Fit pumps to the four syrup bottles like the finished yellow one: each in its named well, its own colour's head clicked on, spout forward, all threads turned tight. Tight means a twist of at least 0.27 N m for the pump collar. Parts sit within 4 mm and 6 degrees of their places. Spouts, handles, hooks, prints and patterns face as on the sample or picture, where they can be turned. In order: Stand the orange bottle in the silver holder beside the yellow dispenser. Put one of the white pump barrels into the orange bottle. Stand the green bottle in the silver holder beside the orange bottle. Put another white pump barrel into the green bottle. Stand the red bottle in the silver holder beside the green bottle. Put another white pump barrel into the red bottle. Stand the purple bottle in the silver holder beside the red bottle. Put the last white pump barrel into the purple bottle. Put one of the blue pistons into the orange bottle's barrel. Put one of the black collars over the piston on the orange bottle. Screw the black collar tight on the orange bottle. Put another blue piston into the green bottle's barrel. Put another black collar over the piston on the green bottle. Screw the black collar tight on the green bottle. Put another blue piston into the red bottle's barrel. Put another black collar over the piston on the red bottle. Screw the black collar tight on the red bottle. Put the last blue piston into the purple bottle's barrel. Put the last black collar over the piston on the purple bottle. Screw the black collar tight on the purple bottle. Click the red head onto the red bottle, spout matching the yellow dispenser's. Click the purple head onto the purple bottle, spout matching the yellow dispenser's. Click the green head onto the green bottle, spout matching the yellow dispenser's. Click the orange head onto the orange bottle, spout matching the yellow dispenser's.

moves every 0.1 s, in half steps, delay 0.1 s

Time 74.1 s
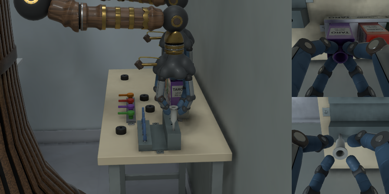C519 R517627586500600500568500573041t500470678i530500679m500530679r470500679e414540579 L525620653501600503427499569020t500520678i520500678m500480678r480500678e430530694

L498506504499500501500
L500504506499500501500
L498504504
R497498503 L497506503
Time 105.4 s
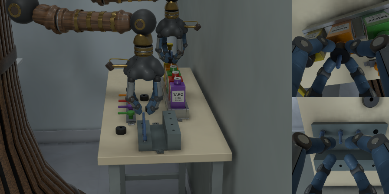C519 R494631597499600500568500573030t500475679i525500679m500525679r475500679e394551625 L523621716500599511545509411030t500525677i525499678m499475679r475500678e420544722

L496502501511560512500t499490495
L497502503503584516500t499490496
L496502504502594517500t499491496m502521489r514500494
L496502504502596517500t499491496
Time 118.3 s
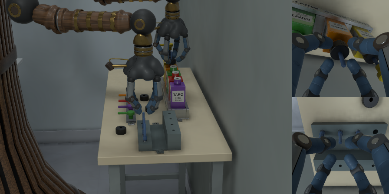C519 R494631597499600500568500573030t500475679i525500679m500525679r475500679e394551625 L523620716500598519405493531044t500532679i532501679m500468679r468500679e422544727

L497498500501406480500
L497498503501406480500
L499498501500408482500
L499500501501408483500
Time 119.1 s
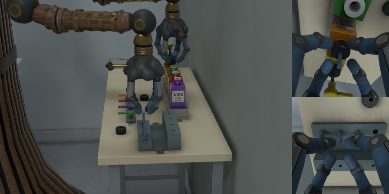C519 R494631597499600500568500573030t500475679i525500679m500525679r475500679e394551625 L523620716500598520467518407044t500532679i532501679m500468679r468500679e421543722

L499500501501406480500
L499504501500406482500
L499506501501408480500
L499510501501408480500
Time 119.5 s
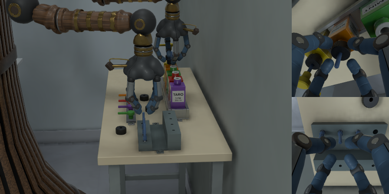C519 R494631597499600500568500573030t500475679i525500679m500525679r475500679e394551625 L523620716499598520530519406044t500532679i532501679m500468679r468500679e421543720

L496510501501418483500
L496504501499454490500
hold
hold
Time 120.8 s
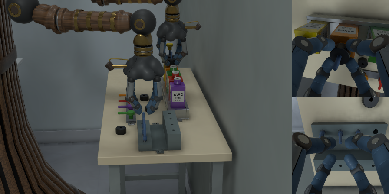C519 R494631597499600500568500573030t500475679i525500679m500525679r475500679e394551625 L523622716500598520576513437035t500528679i527500680m500473679r472500679e420543719

Lt500489496i488500494m500512494r516500493
hold
L497498503501528504500m499512494r514501493
L497498503501566513500i488500494
L497498503500588518500t500490495i487501493m500514493r516500492
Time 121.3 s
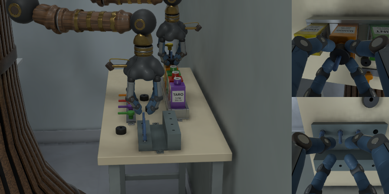C519 R494631597499600500568500573030t500475679i525500679m500525679r475500679e394551625 L523622716500598520565515426032t500525679i526499678m500474678r474500679e420543719

L497498503499594520500t500489495i486502493m501515493r518500492
L497498503499594520500t500488494i485502492m502517491r520499490
L497498503500594518500i486502493
L497498503502594520500
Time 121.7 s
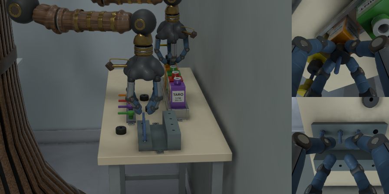C519 R494631597499600500568500573030t500475679i525500679m500525679r475500679e394551625 L523622716500598519498519402032t500525678i524498677m499473678r473501680e421543722

L497498503502594520500i487503494m502518491
L497498503502594520500
L496496504502594520500i488504495m503518491r522498488
L496498504500594521500
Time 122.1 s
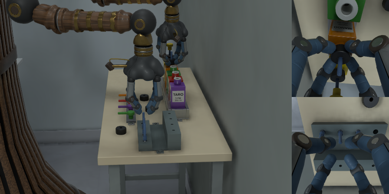C519 R494631597499600500568500573030t500475679i525500679m500525679r475500679e394551625 L523623716501598519432515428031t500525678i523498676m498474678r473501680e421544724

L497498506500594521500
L497498506503594521500i490504496m504517491
L496498504503594521500
L497498503503594521500e511496498
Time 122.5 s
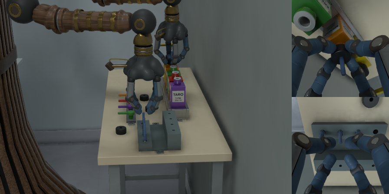C519 R494631597499600500568500573030t500475679i525500679m500525679r475500679e394551625 L523623716501598519400502492031t500526679i523499676m498475677r473501680e421544726

L497498506502594520500t499487493i491503497m504515493r523497487
L496498504502594520500
L496498504505594520500t499486493m504513494
L497498506505594520500
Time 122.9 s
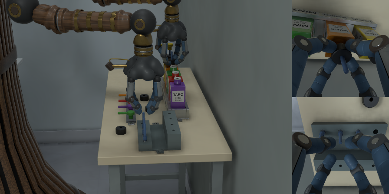C519 R494631597499600500568500573030t500475679i525500679m500525679r475500679e394551625 L523623716501598518426488567031t500527680i524501676m499476676r473501680e422544728

L498498504505594520500
L498498504505594520500t499484492m502511496
L498498504503594519500
L498498504503594519500t499484492i488499496m500510497
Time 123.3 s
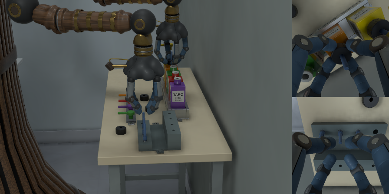C519 R494631597499600500568500573030t500475679i525500679m500525679r475500679e394551625 L523623716500598518491482598031t500527680i526503677m502477676r475500679e422544730

L498498504503594519500t499484491i487499495m499510497r520499489
L498498504503594519500
L498498504503594519500t499484491i486499493m497510497r519501490
L498498504503594519500
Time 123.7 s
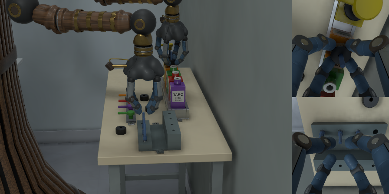C519 R494631597499600500568500573030t500475679i525500679m500525679r475500679e394551625 L523623716499598518560486579031t500527680i527502679m503476676r476499678e423544732

L498498504502594517500
L498498504502586514500t499484491i484499492m496511495r519502490
L497498503502552509500
hold
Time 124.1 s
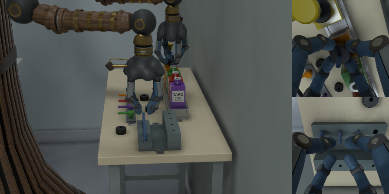C519 R494631597499600500568500573030t500475679i525500679m500525679r475500679e394551625 L523623716500598518594494534031t500526679i527501679m502475677r475499678e424544733

hold
Lt499486493m497512495r518503491
Lt500493497i492500497m498506498r509501497
L499496501t500501500i501500500m500500501r501500500
Lm500499500r499500500
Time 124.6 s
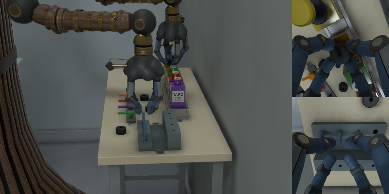C519 R494631597499600500568500573030t500475679i525500679m500525679r475500679e394551625 L523623716500598519595494532032t500526679i527501679m502474677r475499678e424544734

L497496503t500501499i502500499m500498499r499500499
L497496503t500501499i502500499m500498499r498500499
L499494501501494499500t500503500i503500500m500497500r497500500
L499492501500460492500t500504500i503500500m500497500r497500500
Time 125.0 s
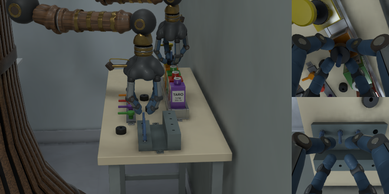C519 R494631597499600500568500573030t500475679i525500679m500525679r475500679e394551625 L523622716500598519594494533037t500528679i530501679m502472677r472499678e424544734

L499492501502424485500t500503500m500498500
L496494501502408482500t500502500m499499501r498501500
L499494501501406480500m498499501
L497494500500406482500i500499500m498499501
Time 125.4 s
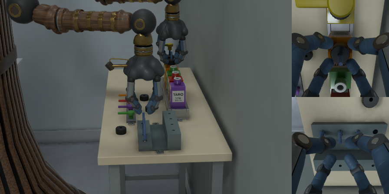C519 R494631597499600500568500573030t500475679i525500679m500525679r475500679e394551625 L523621716500598520561484578043t500532679i532501679m502469678r469499678e423544732

L497496500500406482500
L499498501501406480500r499500501e501498483
L499498501501406480500m500499501
L497498500501406480500r499500500
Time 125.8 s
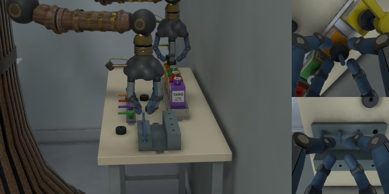C519 R494631597499600500568500573030t500475679i525500679m500525679r475500679e394551625 L523620716500598520492480598043t500532679i532500679m500469678r468500679e423544730

L499498501501406480500
L499498501500406482500
L499498501500406482500
L497500503501406480500
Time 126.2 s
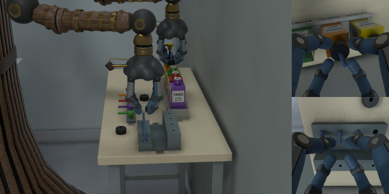C519 R494631597499600500568500573030t500475679i525500679m500525679r475500679e394551625 L523620716500598520427486567044t500532679i532500679m500468679r468500679e422544728

L497500500501408480500
L499498501501406480500
L499498501501406480500
L496498501501406480500
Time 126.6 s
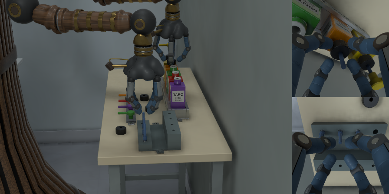C519 R494631597499600500568500573030t500475679i525500679m500525679r475500679e394551625 L523620716500598521400499502044t500532679i532500679m500468679r468500679e422544726

L496498501500406479500
L499498501500406479500
L499498501500408482500
L499498501500408482500
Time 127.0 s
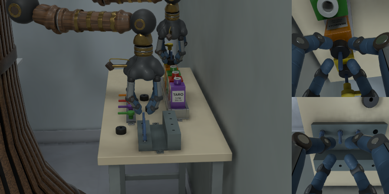C519 R494631597499600500568500573030t500475679i525500679m500525679r475500679e394551625 L523620716500598521425513436044t500532679i532500679m500468679r468500679e421544724

L499500501501406480500
L499498501501406480500
L499498501501406480500
L497500500500406479500
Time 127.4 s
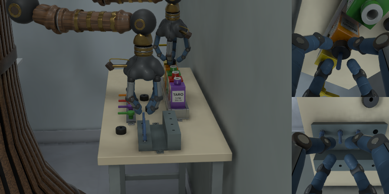C519 R494631597499600500568500573030t500475679i525500679m500525679r475500679e394551625 L523620716499598521488520403044t500532679i532500679m500468679r468500679e421543722

L497504500500406479500e500496482
L497506503501406480500
L499508501501406480500
L499510501501418483500
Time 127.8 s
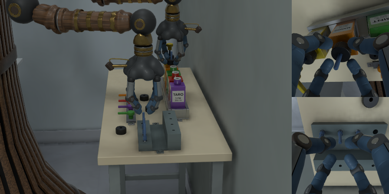C519 R494631597499600500568500573030t500475679i525500679m500525679r475500679e394551625 L523621716500598520558517420044t500532679i532500679m500468679r468500679e421543719

L497506503502454490500
hold
hold
hold
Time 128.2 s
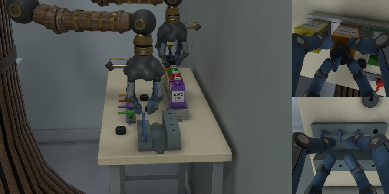C519 R494631597499600500568500573030t500475679i525500679m500525679r475500679e394551625 L523623716500598521580513441044t500532679i532500679m500468679r468500679e421542718

Lt500495500i496500500m500505500r503500500
Lt500494500i495500500m500506500r504500500
Li495500500m500506499r504500500
Lt500494499i495500500m500506499r505500500
Lt500499499i495500500m500501499r505500500
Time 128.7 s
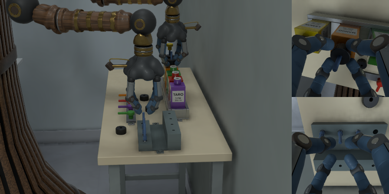C519 R494631597499600500568500573030t500475679i525500679m500525679r475500679e394551625 L523623716500598521579513441035t500527679i528500679m500472679r471500679e421542718

Li495500500r499500500
Lt500494498i493500497m500508497r506500497
Lt500488495i486500492m500516493r514500493
Lt500485493i483500489m500520490r519500490
Lt500488494i486500492m500516492r516500492
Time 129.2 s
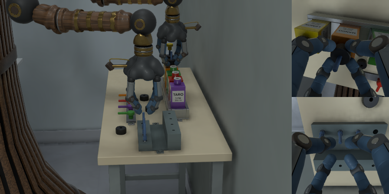C519 R494631597499600500568500573030t500475679i525500679m500525679r475500679e394551625 L523623716500598521579513441032t500526679i525500679m500474679r473500679e421542718

L497498500499512501500m500516492
L497496500498548510500i485500493
L497498503499580517500i485500492m499517491r516500492
L497498503500594518500t500487494i484501492m500519491r517500492
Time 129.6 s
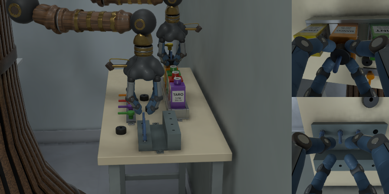C519 R494631597499600500568500573030t500475679i525500679m500525679r475500679e394551625 L523623716500598520555517418031t500525679i524499678m500474679r473500678e421543719

L496498501502596520500t500485492i481501490m500522488r521500489
L496498501500596521500i481501490m501523487r522500488
L497498503500594521500
L497496503500594521500i483502491
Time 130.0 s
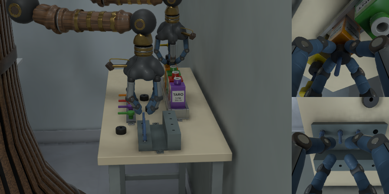C519 R494631597499600500568500573030t500475679i525500679m500525679r475500679e394551625 L523623716500598520492520402031t500525678i523499677m499474679r473500679e421543721

L497496503500594521500
L496496504500594521500i484502492r523499487
L496496504503596521500
L497496503503596521500i486503494r524498486
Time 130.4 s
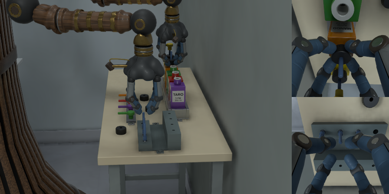C519 R494631597499600500568500573030t500475679i525500679m500525679r475500679e394551625 L523623716501598519427514433031t500525678i522499676m498474679r472501680e421544724

L497496506503594521500
L497496506503594521500
L497496506503594521500t499484492i487502495m503521489r525497485
L497498506503594521500
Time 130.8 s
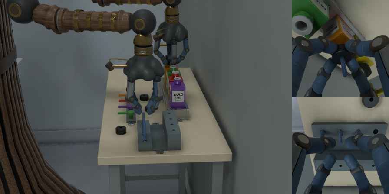C519 R494631597499600500568500573030t500475679i525500679m500525679r475500679e394551625 L523623715501598519400499508030t500526679i522500676m498476677r472501680e421544726

L497496506503596521500
L498496507503596521500t499483491m502518491
L500496506505594520500
L500496506505594520500
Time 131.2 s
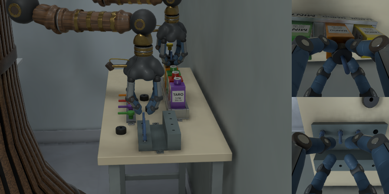C519 R494631597499600500568500573030t500475679i525500679m500525679r475500679e394551625 L523623715500598518426488566030t500527680i523502676m500477676r473501679e422544728

L500496506505586517500t499482490i486498494m500516493
L500496506505568514500
L497496506505552512500t499481490i485497493m498515494r522499487
L498496504504548510500
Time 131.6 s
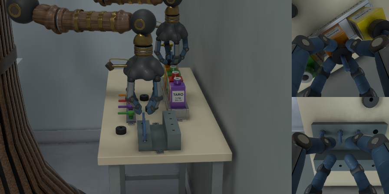C519 R494631597499600500568500573030t500475679i525500679m500525679r475500679e394551625 L523623716499598519481482596030t500527680i524503677m502477676r474500678e423544730

L500496506505548509500
L500496506505548509500
L498496504502548509500
L498496504502548509500e506498495
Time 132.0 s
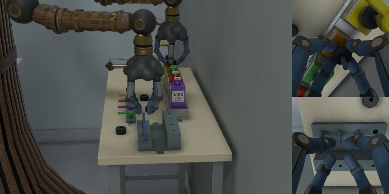C519 R494631597499600500568500573030t500475679i525500679m500525679r475500679e394551625 L523623716499598519514482597030t500526680i524501678m500477676r474501678e423544731

L500498506505548509500t499481489i484499492m499515494r522498487
L501498504505548509500
L501496504504542507500t499482489i485502492m503515494r523496487
L501498504504532504500
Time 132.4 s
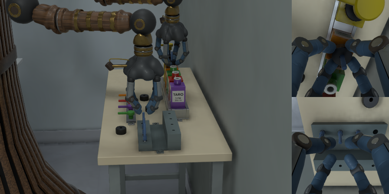C519 R494631597499600500568500573030t500475679i525500679m500525679r475500679e394551625 L523623716499598519548484586030t500526680i523498677m495476676r473504678e423543731

L501498504504522502500t499482489i486506493m508515494r524493487
L501498501504518502500t499481489r524491487
L499498501500498500500t499481489i486508493m509515494r524490487
Lt499481490i486509493m510515495
